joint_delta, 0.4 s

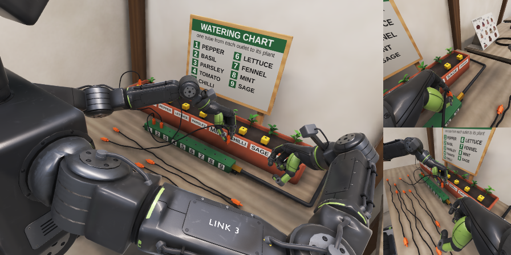R joints 67 71 -62 76 122 -78 -22, 467 -374 188, -33 41 -85, 83 55 -6, 27, tips 17 18 106, 16 76 107, 7 44 74, -10 40 66, -22 39 60. L joints 66 -6 -55 57 51 -57 32, 593 -178 146, -14 -41 -90, -91 42 -5, 0, tips 15 -37 124, 16 -59 124, 7 -45 62, -10 -43 56, -22 -42 51. Torso joints 415. Base. Camera -97 -470 664, 70 45 -56, 58 -81 8

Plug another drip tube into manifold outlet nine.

R502499500499498498501499t500500500i501500500m500500499l500500500 L530478404378595581471500t502482493i503517493m500500500r500501500l500500500 B500500500
